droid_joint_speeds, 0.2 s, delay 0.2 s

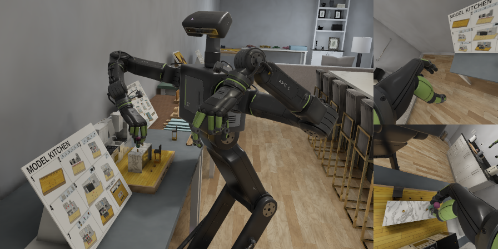R joints 104 41 -112 121 123 -47 -53, 314 -52 123, 1 1 -100, -41 91 0, 7, tips 16 34 124, 24 56 126, 6 57 126, -10 43 56, -22 42 51. L joints 102 108 -65 116 91 -90 18, 303 504 307, -1 0 -100, -98 -18 1, 71, tips 15 -3 125, 24 -90 125, 6 -90 126, -10 -40 66, -22 -39 60. Torso joints 452. Base. Camera 755 1267 598, -43 -86 -28, -90 44 4

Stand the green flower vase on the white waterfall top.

[0.00, 0.00, 0.00, 0.00, 0.00, 0.00, 0.00, 1.00, 0.000, 0.000, 0.000, 0.000, 0.000, 0.000, 0.000, 0.000, 0.000, 0.000, 0.000, 0.000, 0.000, 0.000, 0.000, 0.00, 0.00, 0.00, 0.00, 0.00, 0.00, 0.00, 0.25, 0.000, 0.000, 0.000, 0.000, 0.000, 0.000, 0.000, 0.000, 0.000, 0.000, 0.000, 0.000, 0.000, 0.000, 0.000, 0.000, 0.000, 0.000, 0.00]
